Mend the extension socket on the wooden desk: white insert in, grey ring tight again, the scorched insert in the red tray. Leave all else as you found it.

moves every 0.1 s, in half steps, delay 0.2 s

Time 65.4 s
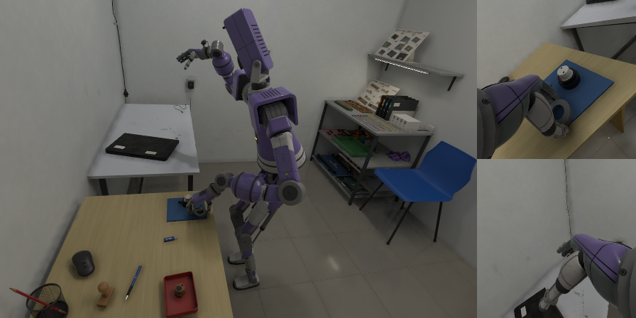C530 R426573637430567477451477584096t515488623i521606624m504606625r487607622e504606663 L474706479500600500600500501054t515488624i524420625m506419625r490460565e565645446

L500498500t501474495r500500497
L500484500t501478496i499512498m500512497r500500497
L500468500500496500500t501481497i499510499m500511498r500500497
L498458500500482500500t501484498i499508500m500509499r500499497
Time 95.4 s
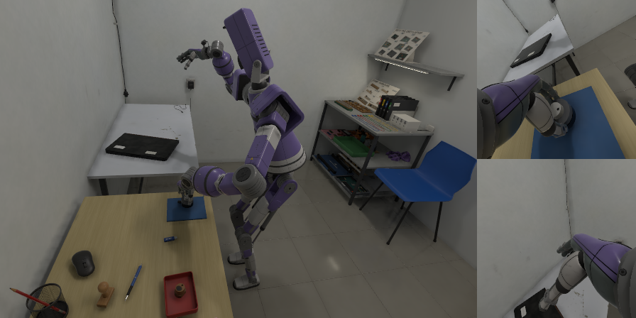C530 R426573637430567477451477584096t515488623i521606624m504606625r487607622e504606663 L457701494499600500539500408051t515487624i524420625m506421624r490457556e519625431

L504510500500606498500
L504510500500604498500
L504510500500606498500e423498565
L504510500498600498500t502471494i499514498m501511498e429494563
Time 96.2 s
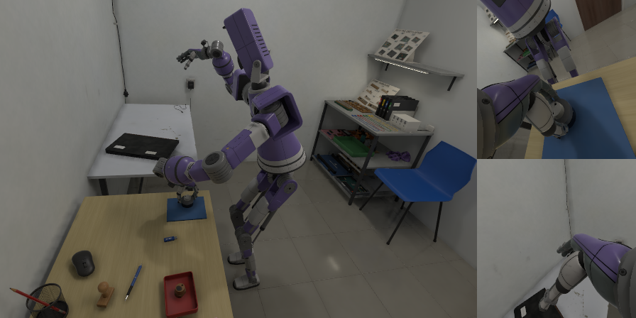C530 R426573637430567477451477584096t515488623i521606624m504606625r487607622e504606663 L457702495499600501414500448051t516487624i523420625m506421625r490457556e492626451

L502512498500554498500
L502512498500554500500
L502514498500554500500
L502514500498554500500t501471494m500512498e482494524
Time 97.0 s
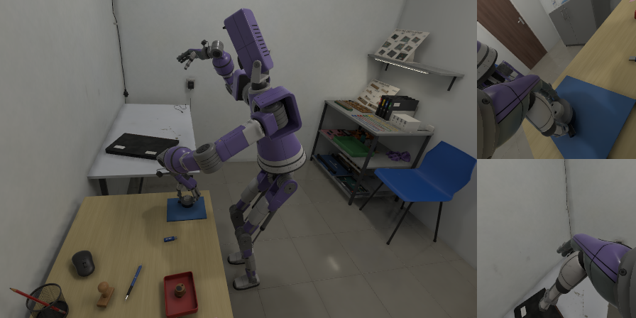C530 R427573637430567477451477584096t515488623i521606624m504606625r487607622e503606663 L457702495500600500404500527051t517487624i523420625m506421625r490457556e483624461

L500516498500526500500t500469493m500513497
L500514496500510500500
L500514496
hold
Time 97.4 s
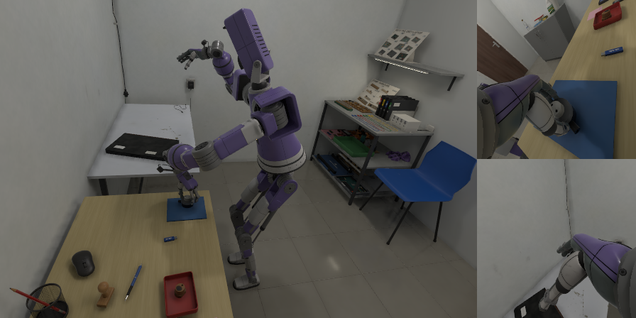C530 R427573637430567477451477584096t515488623i521606624m504606625r487607622e503606663 L458702495501600500416500554051t519486624i523419625m505422624r490457556e481623463

L500514496500500500500t498481497i500510499m501508499
L500512496500492500500t500497500i500502500m500501500
L500506498500488500500t500501500i500499500m500499500
L500498498t500501500i500498500m500499500
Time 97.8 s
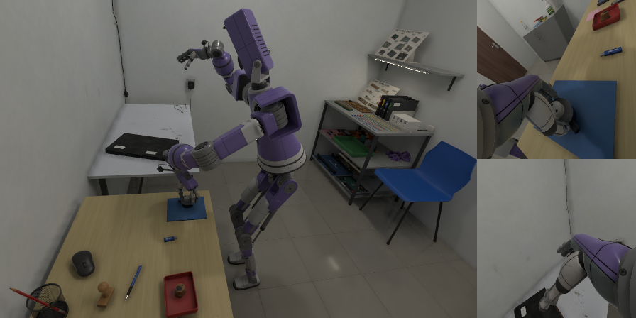C530 R427573637430567477451477584096t515488623i521606624m504606625r487607622e503606663 L458702495501600500416501554051t520487624i523419625m505422624r490457556e481623463

L500492498t501501500i500498500m500498500
L500492498t501502500i500498500m500498500
L502488500t499507500i500493500m500493500r500501503e496486494
L502470500t497512500i501488500m501488501r500502506e492468490
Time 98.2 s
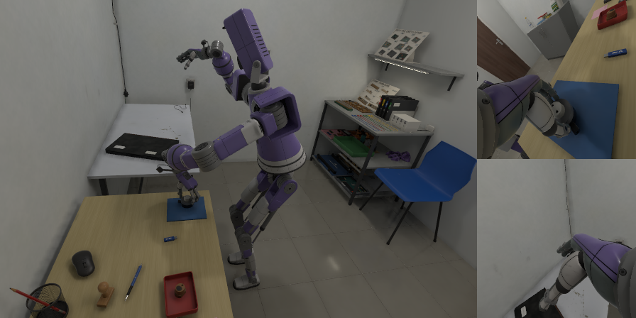C530 R426573637430567477451477584096t515488623i521606624m504606625r487607622e503606663 L457701494500600500413501550056t520489624i523417625m505419624r490457556e481623462

L502448500500496506500t496512500i501488500m501487501r500503506e494456476
L512428500502484516500i501494500m501491500r500501506e508454452
L528420500502474524500t498503500i500498500r500500504e525456432
L542420500504470532500r500500503
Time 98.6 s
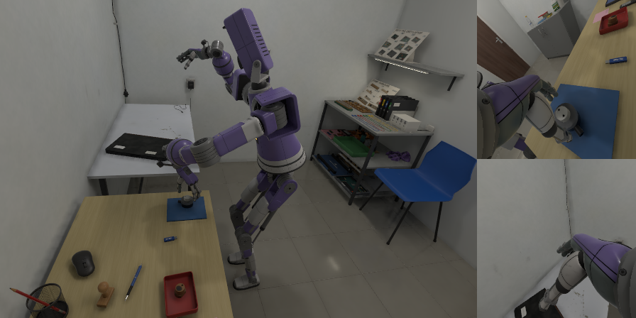C530 R426573637430567477451477584096t515488623i521606624m504606625r487607622e504606663 L458693494497600500412497548082t517502624i523404625m506406625r490460562e480617460

L556426501506468534500
L562438501508468532500r500500501
L558450501508472528500
L548464500508478522500
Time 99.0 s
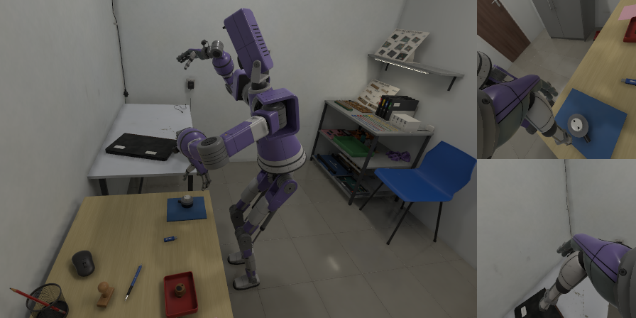C530 R426573637430567477450477584096t515488623i521606624m504606625r487607622e504606663 L467676494473596500407474527085t515504624i523403625m506403625r490460565e488608444

L532478500506486514500
L514490500
L502498500
L500500500500500500500
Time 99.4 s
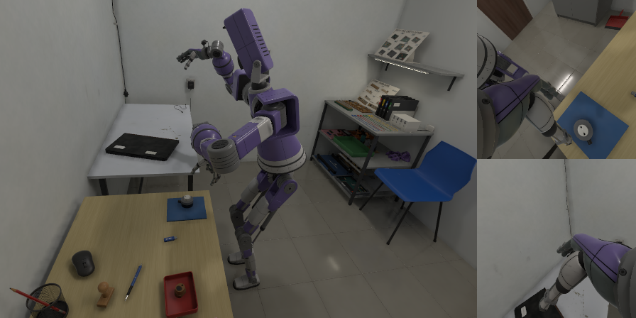C530 R427573637430567477451477584096t515488623i521606624m504606625r487607622e504606663 L475669495459591499410459512085t515503624i523403625m506403625r490460566e497605435

hold
L500502500
hold
hold
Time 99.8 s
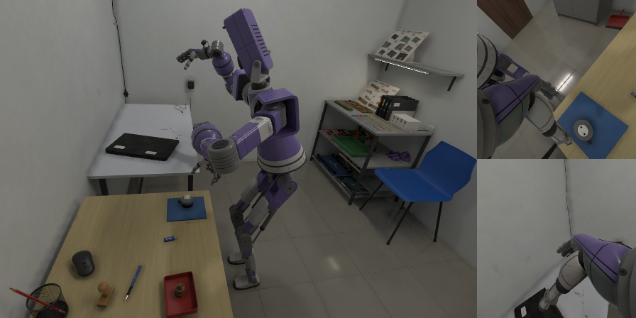C530 R426573637430567477451477584096t515488623i521606624m504606625r487607622e503606663 L475668495459591499410459512085t515503624i523403625m506403625r490460566e498605434

hold
hold
hold
hold
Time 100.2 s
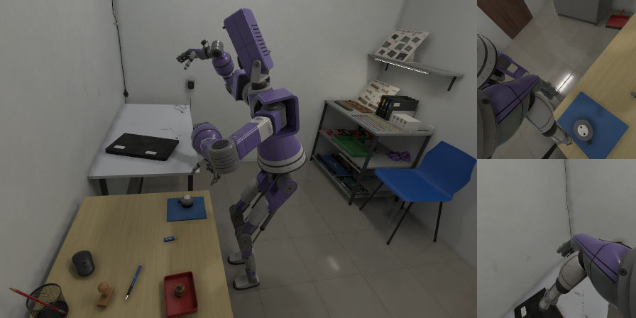C530 R426573637430567477451477584096t515488623i521606624m504606625r487607622e503606663 L475669495459591499410459512085t515503624i523403625m506403625r490460566e498605434

hold
hold
hold
hold
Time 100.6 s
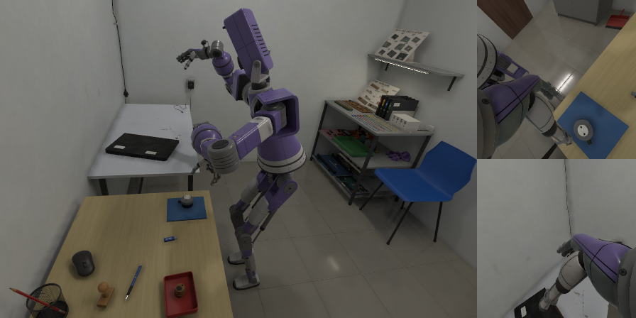C530 R426573637430567477451477584096t515488623i521606624m504606625r487607622e504606663 L475669495459591499410459512085t515503624i523403625m506403625r490460566e498605434

done
